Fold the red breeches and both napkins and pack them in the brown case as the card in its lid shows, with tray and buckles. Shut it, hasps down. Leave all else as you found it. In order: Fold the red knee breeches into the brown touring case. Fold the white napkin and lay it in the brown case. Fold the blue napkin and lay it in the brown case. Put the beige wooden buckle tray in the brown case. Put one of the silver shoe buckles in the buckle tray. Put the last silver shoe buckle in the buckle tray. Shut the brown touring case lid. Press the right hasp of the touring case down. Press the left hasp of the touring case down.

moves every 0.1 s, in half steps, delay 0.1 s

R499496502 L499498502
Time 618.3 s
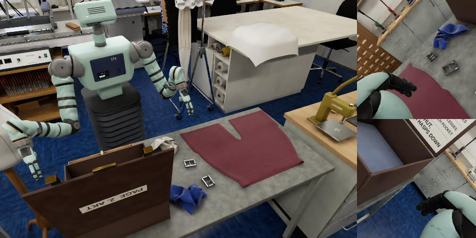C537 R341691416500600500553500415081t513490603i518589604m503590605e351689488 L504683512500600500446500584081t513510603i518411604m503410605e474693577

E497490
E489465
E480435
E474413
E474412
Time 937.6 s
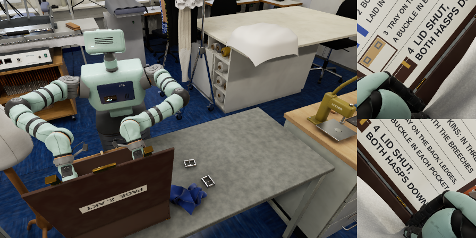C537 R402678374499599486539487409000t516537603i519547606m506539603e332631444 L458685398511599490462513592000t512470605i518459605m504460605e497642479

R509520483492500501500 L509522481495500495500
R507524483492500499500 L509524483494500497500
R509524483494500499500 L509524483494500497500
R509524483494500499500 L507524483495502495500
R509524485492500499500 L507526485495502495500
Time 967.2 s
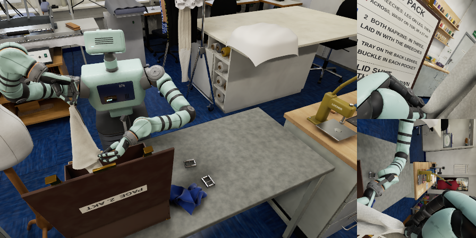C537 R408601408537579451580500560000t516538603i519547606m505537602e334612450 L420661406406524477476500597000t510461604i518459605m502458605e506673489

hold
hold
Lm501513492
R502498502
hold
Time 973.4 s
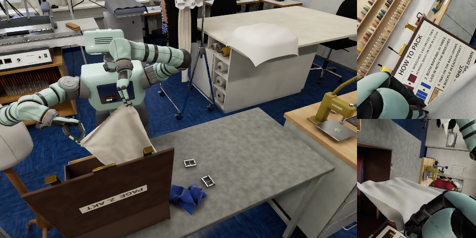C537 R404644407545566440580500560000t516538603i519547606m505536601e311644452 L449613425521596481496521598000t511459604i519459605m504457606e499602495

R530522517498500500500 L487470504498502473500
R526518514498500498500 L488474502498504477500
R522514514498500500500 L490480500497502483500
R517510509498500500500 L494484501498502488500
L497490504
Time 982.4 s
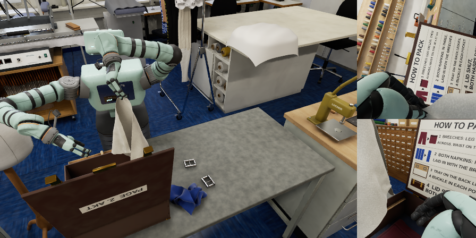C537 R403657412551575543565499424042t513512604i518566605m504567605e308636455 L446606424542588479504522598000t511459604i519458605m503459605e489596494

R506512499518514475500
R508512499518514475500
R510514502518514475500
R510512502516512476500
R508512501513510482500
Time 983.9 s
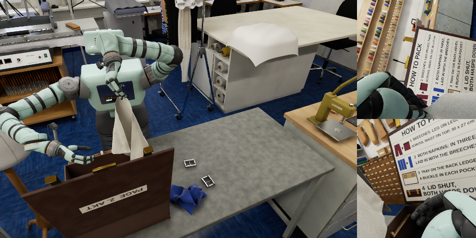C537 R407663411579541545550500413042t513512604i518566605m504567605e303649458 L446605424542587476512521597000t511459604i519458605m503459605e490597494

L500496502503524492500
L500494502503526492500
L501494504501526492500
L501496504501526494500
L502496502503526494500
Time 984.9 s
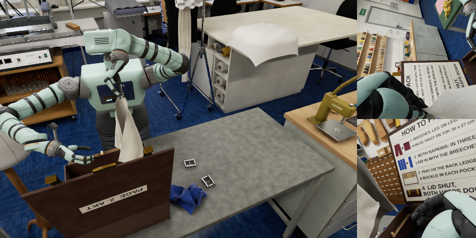C537 R407663411579541545550500413042t513512604i518566605m504567605e303649458 L446604423539583460559511580000t511459604i518459605m503459605e497605491

L501496504501526494500
L503496505501526494500
L504496503499526496500
L504496503499526496500
L504496503499526496500
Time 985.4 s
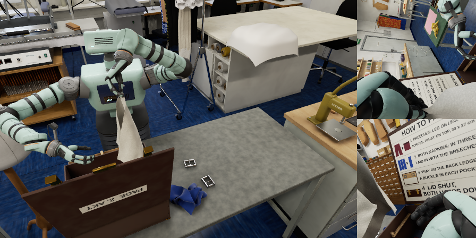C537 R407663411579541545550500413042t513512604i518566605m504567605e303649458 L445604423532581451577508563000t511459604i518459605m503459605e500610490

L504496503499526496500
L503496505499526496500
L503494505497526495500
L504496503497526495500
L504496503499526496500
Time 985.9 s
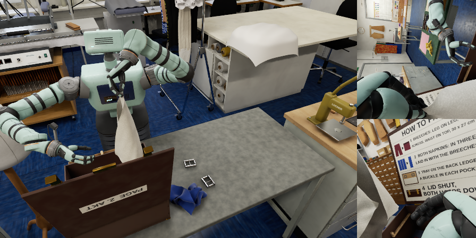C537 R407663411579541545550500413042t513512604i518566605m504567605e303649458 L446603423522579442591505542000t511459604i519459605m503459605e502614489

L504496503499526496500
L504496503499526496500
L504496503499526496500
L504498503499524496500
L504498503499520496500
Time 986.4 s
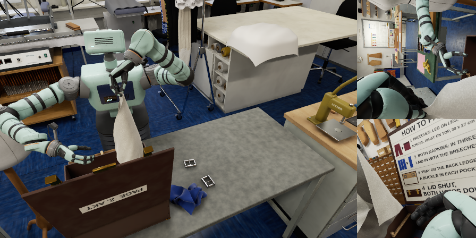C537 R407663411579541545550500413042t513512604i518566605m504567605e303649458 L446603422510577437598501518000t511459604i519458605m503458605e502618487

L502496502498516498500
L502496502498510498500
hold
L501496504500502500500
hold
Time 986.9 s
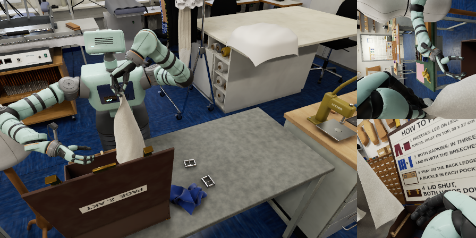C537 R407663411579541545550500413042t513512604i518566605m504567605e303649458 L446603422505576436600499507000t511459604i519459605m503458605e502619486

hold
hold
hold
L503498505
hold
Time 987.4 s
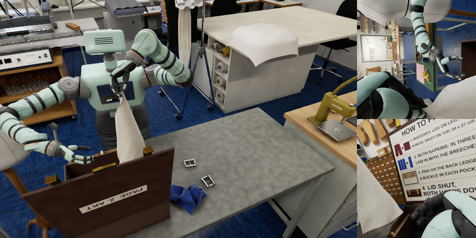C537 R407663411579541545550500413042t513512604i518566605m504567605e303649458 L446603422505577436600499507000t511459604i519458605m503459605e501619486

hold
hold
hold
hold
hold
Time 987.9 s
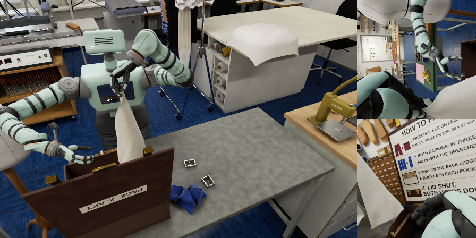C537 R407663411579541545550500413042t513512604i518566605m504567605e303649458 L446603422505577436600499507000t511459604i519458605m503458605e502619486

hold
hold
hold
hold
hold
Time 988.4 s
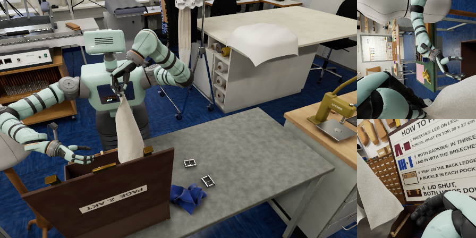C537 R407663411579541545550500413042t513512604i518566605m504567605e303649458 L446603422505577436600499507000t511459604i519458605m503458605e502619486

hold
hold
hold
hold
hold
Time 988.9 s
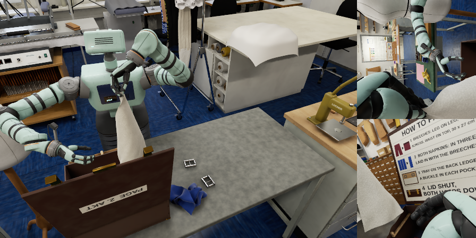C537 R407663411579541545550500413042t513512604i518566605m504567605e303649458 L446603422505577436600499507000t511459604i519458605m503458605e502619486

hold
hold
hold
hold
hold
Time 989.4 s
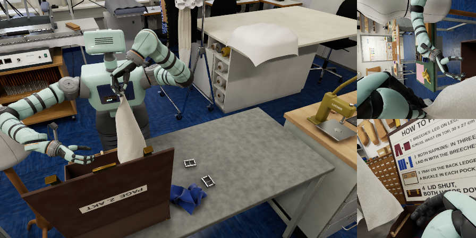C537 R407663411579541545550500413042t513512604i518566605m504567605e303649458 L446603422505577436600499507000t511459604i519458605m503458605e502619486

hold
hold
hold
hold
hold
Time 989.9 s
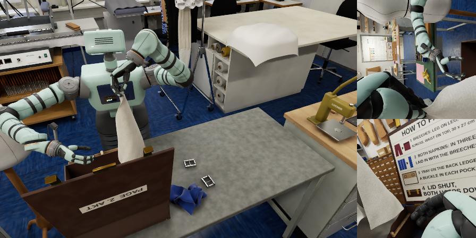C537 R407663411579541545550500413042t513512604i518566605m504567605e303649458 L446603422505577436600499507000t511459604i519458605m503458605e502619486

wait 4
R501496504500504500500 L501496504500496502500
R501496504500506500500 L500496502500492502500
R501494506500510500500 L496496501500486500500
R499494508500516500500 L493496503500482502500
R497494508498518500500 L491496503500478502500
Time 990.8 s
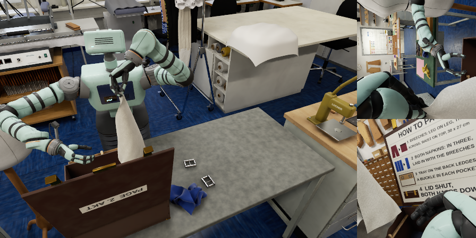C537 R407663411582541540544500410042t513512604i518566605m504567605e302647459 L446603422509577437599500515000t511459604i519458605m503458605e502618487

R499492508500520498500 L492496501502476502500
R501492506500522498500 L490496500501476504500
R505494507500520500500 L490496500499476504500
R509496510500514500500 L494498501500480502500i495527484
R503494509500512500500e534394506 L497496504500484502500
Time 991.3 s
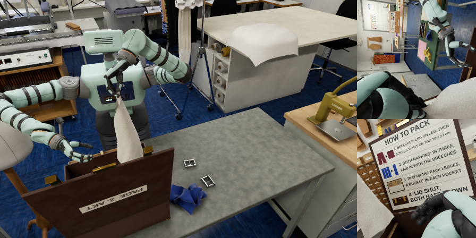C537 R407662412589539524526500404042t513512604i518566605m504567605e300634462 L443602421521578441593502536000t511459604i519458605m503458605e500615487

R497494508500510500500e537404506 L497496504500486502500
R495492505500512502500e533426508 L496496501502486502500t507466478
R497494506500518502500e536438506 L492496501502482502500
R497494504500522502500 L490496500500476502500
R497494504500522502500e532458505 L490496500500474502500
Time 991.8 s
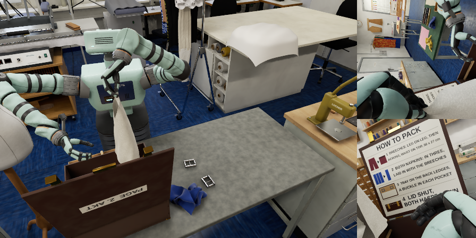C537 R406660413592538512513499401042t513512604i518566605m504567605e308611464 L442602421529579446586504551000t511459604i519458606m503459605e498611488

R501494508500522500500 L492496501500474502500
R501494508500522500500 L490496500501476504500
R501494508500520500500 L492494501501476504500
R503494509500520500500e529476499 L492496501500474502500
R503494509500522500500e525482498 L490496500500474502500
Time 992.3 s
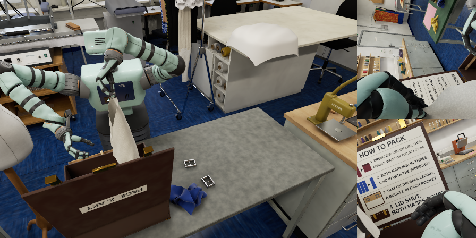C537 R406659413592538493493500400042t513512604i518566605m504567605e316600467 L439602420539580455571505570000t511458604i519458606m503459605e492606488

R501492508500522500500e525484498 L490496498500474502500
R501492506500520500500e525486498 L492496499500476502500
R501494506500518500500e525486496 L492494501500478502500
R503494507500516500500 L494496501500480502500
R503494507500512500500 L496496501500486502500
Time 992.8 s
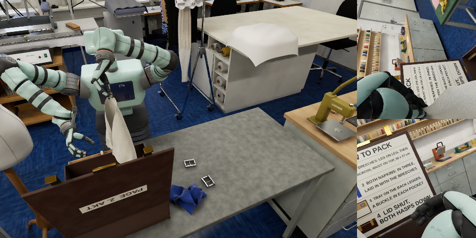C537 R406658414589537476474500403042t513512604i518566605m504567605e322595467 L437602420547581465553506585000t512458604i519458606m503459605e485600489

R501496506500508500500 L498498502500492502500
hold
L501498504500498500500
hold
hold
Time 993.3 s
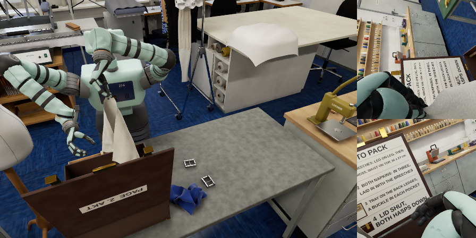C537 R406658414588537471469500405042t513512604i518566605m504567605e325593467 L436602419548582469547506588000t512458604i519458606m503459605e482599489

hold
hold
hold
hold
hold
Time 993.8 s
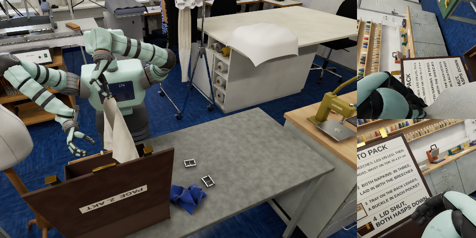C537 R406658414588537471469500405042t513512604i518566605m504567605e325593467 L436602419548582468547506588000t512458604i519458606m503459605e482599489

hold
hold
hold
hold
hold
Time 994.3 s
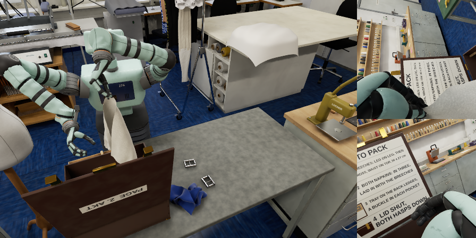C537 R406658414588537471469500405042t513512604i518566605m504567605e325593467 L436602419548582468547506588000t512458604i519458606m503459605e482599489

hold
hold
hold
hold
hold
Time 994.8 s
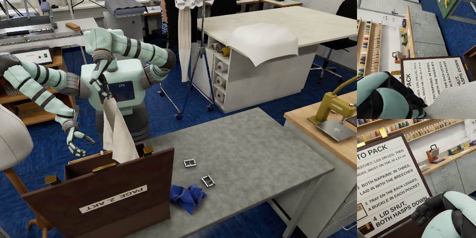C537 R406658414588537471469500405042t513512604i518566605m504567605e325593467 L436602419548582468547506588000t512458604i519458606m503459605e482599489

hold
hold
hold
hold
hold
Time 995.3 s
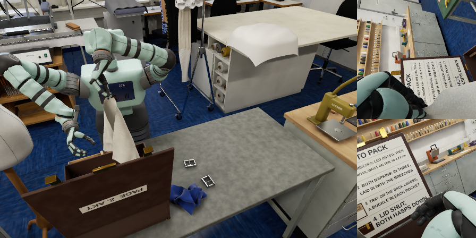C537 R406658414588537471469500405042t513512604i518566605m504567605e325593467 L436602419548582468547506588000t512458604i519458606m503459605e482599489

hold
hold
hold
hold
hold
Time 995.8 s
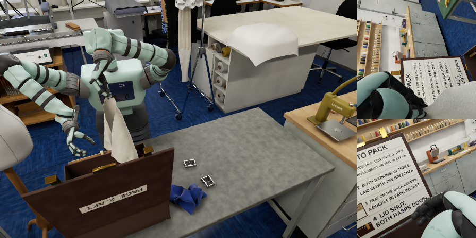C537 R406658414588537471469500405042t513512604i518566605m504567605e325593467 L436602419548582468547506588000t512458604i519458606m503459605e482599489

hold
hold
hold
hold
hold
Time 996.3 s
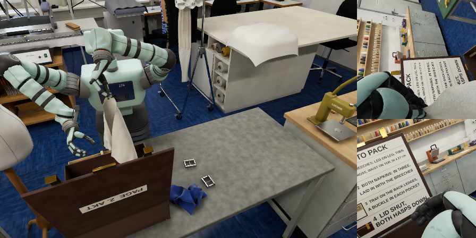C537 R406658414588537471469500405042t513512604i518566605m504567605e325593467 L436602419548582468547506588000t512458604i519458606m503459605e482599489

hold
hold
hold
hold
hold
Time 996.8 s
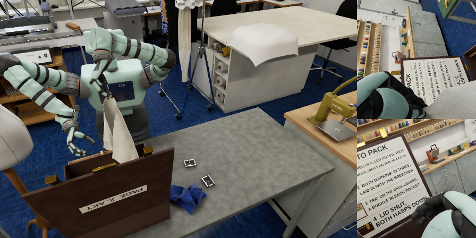C537 R406658414588537471469500405042t513512604i518566605m504567605e325593467 L436602419548582468547506588000t512458604i519458606m503459605e482599489

hold
hold
hold
hold
hold
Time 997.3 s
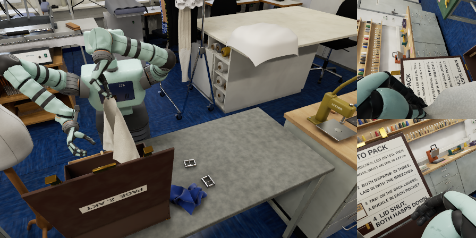C537 R406658414588537471469500405042t513512604i518566605m504567605e325593467 L436602419548582468547506588000t512458604i519458606m503459605e482599489

hold
hold
hold
hold
hold
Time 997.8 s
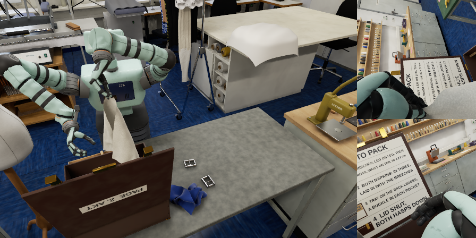C537 R406658414588537471469500405042t513512604i518566605m504567605e325593467 L436602419548582468547506588000t512458604i519458606m503459605e482599489

hold
hold
hold
hold
hold
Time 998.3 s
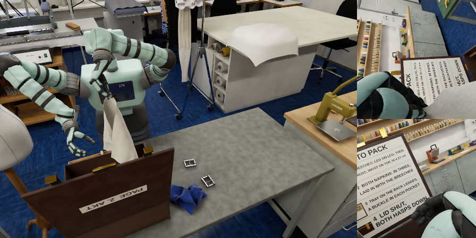C537 R406658414588537471469500405042t513512604i518566605m504567605e325593467 L436602419548582468547506588000t512458604i519458606m503459605e482599489

hold
hold
hold
hold
hold
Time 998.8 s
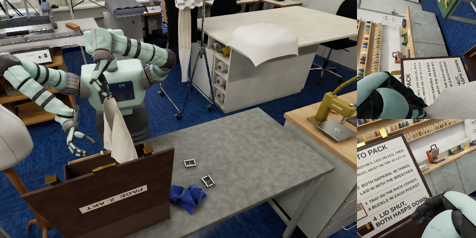C537 R406658414588537471469500405042t513512604i518566605m504567605e325593467 L436602419548582468547506588000t512458604i519458606m503459605e482599489

hold
hold
hold
hold
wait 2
R510498500498498498500
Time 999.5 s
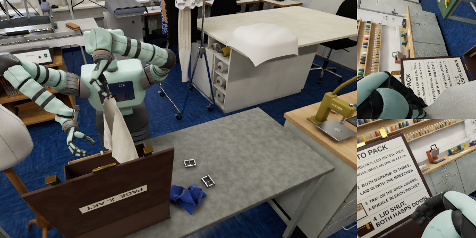C537 R406658414588537471469500405042t513512604i518566605m504567605e325593467 L436602419548582468547506588000t512458604i519458606m503459605e482599489

R523502496499494496500
R534504491499490494500
R542506491497486491500
R546506489497484491500 L502496502
R544506489497486491500
